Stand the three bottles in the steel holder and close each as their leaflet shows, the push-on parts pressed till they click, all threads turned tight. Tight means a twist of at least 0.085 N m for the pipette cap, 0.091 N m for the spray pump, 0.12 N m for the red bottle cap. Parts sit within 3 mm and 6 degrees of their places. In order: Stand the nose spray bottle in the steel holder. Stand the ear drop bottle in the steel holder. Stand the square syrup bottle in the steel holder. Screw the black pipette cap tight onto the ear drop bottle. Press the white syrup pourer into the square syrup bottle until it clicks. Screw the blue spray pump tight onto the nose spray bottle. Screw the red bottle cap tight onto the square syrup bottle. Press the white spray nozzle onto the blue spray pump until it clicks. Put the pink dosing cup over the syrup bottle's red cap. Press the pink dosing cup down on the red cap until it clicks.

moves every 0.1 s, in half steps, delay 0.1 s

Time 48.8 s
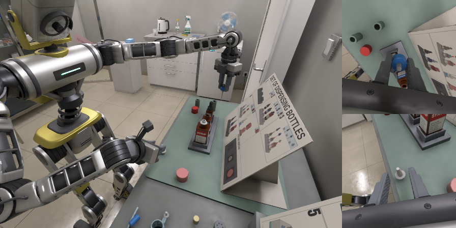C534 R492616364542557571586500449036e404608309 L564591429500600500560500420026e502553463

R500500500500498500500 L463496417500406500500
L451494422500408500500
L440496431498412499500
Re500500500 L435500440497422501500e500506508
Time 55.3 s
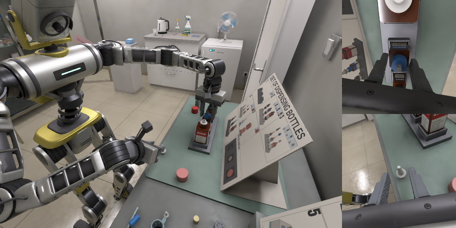C534 R492616364541557571586500450036e403609310 L544612403500600500411500546040e502563462

L500500500500380500500
L500500500500380500500
L502500501500380500500
L502500501501380498500
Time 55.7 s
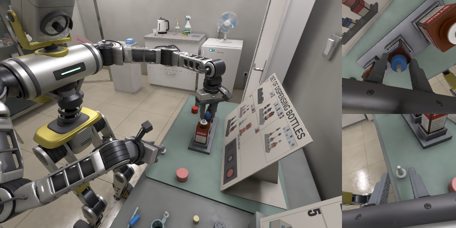C534 R492616364541557571586500450036e403609310 L544612403500600500409500460040e502563462

L500500500501380498500
L500500500500378500500
L499500502500378500500
L500500500500380500500
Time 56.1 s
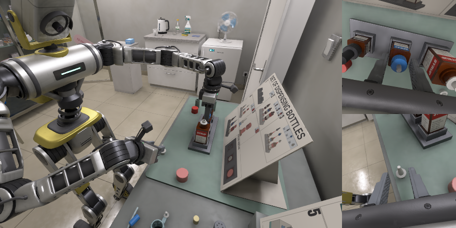C534 R492616364541557571586500450036e403609310 L544612404500600500475500403040e502563462

L500500500498380499500
L500500500500380500500
L499500502500380500500
L500500500500380500500
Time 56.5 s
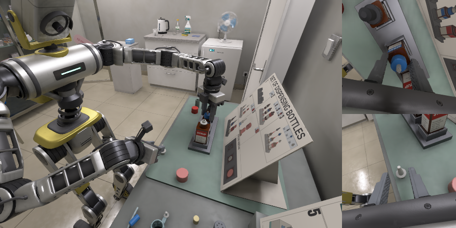C534 R492616364541557571586500450036e403609310 L544612404500600500560500420040e501565462

L499502502500388500460
L500500500500430500500
L500500500500474500500
hold
